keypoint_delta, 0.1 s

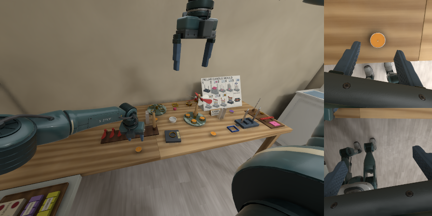R 99 73 386, 0 100 0, 90 0 45, 110. L -142 460 413, 1 98 19, 100 0 -3, 58. Base. Head -26 32. Camera 1369, 0 54 84, 100 0 0

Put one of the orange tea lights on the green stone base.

R500500500 L502538504498501502498499505
